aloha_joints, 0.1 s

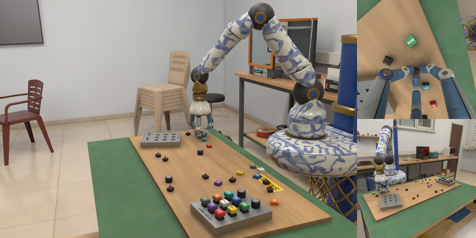R joints 17 27 -17 113 11 41 -162, 423 -216 27, 1 -1 -100, -52 85 -1, 15, tips 0 -15 145, 14 8 146, -14 8 146. Torso joints 494. Base. Camera 892 1092 462, -27 -93 -25, -96 28 -4
[0.295, 0.476, -0.292, 1.972, 0.199, 0.711, -2.829, 0.10, 0.000, -0.015, 0.145, 0.014, 0.008, 0.146, -0.014, 0.008, 0.146, 0.494, 0.000, 0.000, 0.000]

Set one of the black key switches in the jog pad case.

[0.296, 0.476, -0.291, 1.972, 0.199, 0.711, -2.829, 0.00, 0.000, -0.010, 0.143, 0.007, 0.004, 0.142, -0.006, 0.003, 0.142, 0.494, 0.000, 0.000, 0.000]
